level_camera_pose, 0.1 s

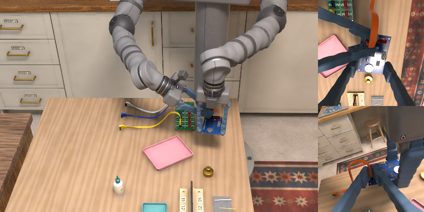R 138 968 1168, 84 53 -14, -20 6 -98, 4. L 141 986 1106, 0 100 0, 98 0 -22, 58. Camera 1091, -2 63 78, 100 3 0
R535742542584553486480506402004 L535746527500600500598500478058

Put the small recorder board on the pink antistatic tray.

R534742542583553483479500402000 L535746527500600500598500478048
